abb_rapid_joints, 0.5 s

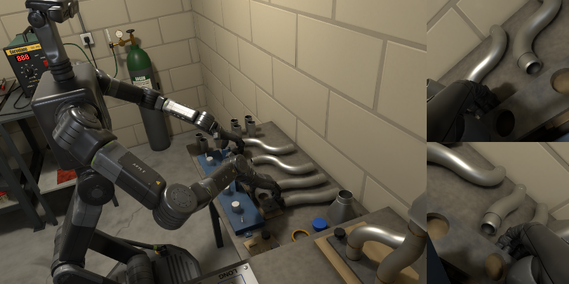R joints 42 37 -65 83 25 -53 54, 536 -211 22, -1 0 -100, 100 0 -1, 57, tips 15 12 124, 21 84 126, 4 84 125, -12 84 122, -27 87 109. L joints 48 27 -74 81 20 -59 65, 536 115 23, 0 1 -100, -100 0 0, 58, tips 15 -11 124, 21 -84 126, 4 -84 125, -12 -84 122, -27 -86 109. Torso joints 367. Base. Camera 181 -1060 876, 19 82 -53, 94 -31 -13
T_ROB_R: MoveAbsJ [42.1,37.2,-65.4,83.0,24.6,-52.9,54.2], vmax, fine, tool0;
T_ROB_R: g_MoveTo 57.4;
T_ROB_R: Set_thumb [15.3,11.6,124.1];
T_ROB_R: Set_index [21.0,84.2,125.6];
T_ROB_R: Set_middle [4.1,83.7,125.3];
T_ROB_R: Set_ring [-12.4,84.0,121.7];
T_ROB_R: Set_little [-27.5,86.6,109.5];
T_ROB_L: MoveAbsJ [47.7,26.6,-74.4,80.6,19.7,-59.4,64.9], vmax, fine, tool0;
T_ROB_L: g_MoveTo 57.8;
T_ROB_L: Set_thumb [15.0,-11.1,124.2];
T_ROB_L: Set_index [21.0,-84.2,125.6];
T_ROB_L: Set_middle [4.1,-83.5,125.3];
T_ROB_L: Set_ring [-12.3,-84.2,121.6];
T_ROB_L: Set_little [-26.9,-86.2,109.3];
Set_torso [367.2];
Set_base [0.0,0.0,0.0];

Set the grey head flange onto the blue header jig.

T_ROB_R: MoveAbsJ [42.2,37.4,-65.3,83.2,24.6,-52.9,54.2], vmax, fine, tool0;
T_ROB_R: g_MoveTo 39.7;
T_ROB_R: Set_thumb [15.9,29.0,122.2];
T_ROB_R: Set_index [21.0,75.2,125.2];
T_ROB_R: Set_middle [4.1,77.8,125.0];
T_ROB_R: Set_ring [-12.5,79.6,121.8];
T_ROB_R: Set_little [-27.5,80.3,109.5];
T_ROB_L: MoveAbsJ [47.8,26.6,-74.3,80.8,19.7,-59.6,64.9], vmax, fine, tool0;
T_ROB_L: g_MoveTo 39.8;
T_ROB_L: Set_thumb [16.0,-28.4,122.2];
T_ROB_L: Set_index [21.0,-75.1,125.2];
T_ROB_L: Set_middle [4.1,-77.7,125.0];
T_ROB_L: Set_ring [-12.4,-80.1,121.7];
T_ROB_L: Set_little [-27.7,-78.8,109.3];
